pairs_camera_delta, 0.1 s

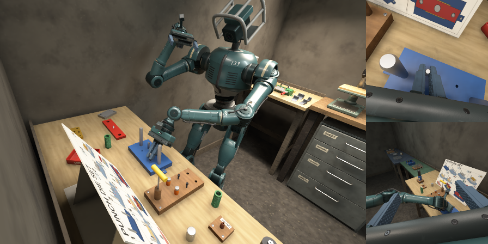R 7 -354 877, 14 68 -72, -95 -12 -30, 110. L -140 146 814, -49 87 -7, -77 -39 51, 9. Base. Camera 594, 11 -86 -50

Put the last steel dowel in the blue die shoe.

R: position x=-1 y=+0 z=-1 rotation rx=+0.1 ry=+0.0 rz=-0.1 | L: position x=+1 y=-2 z=+0 rotation rx=+0.5 ry=+0.1 rz=-0.1 grip=-8 | base forward=+0 left=+0 turn_left=+0.0
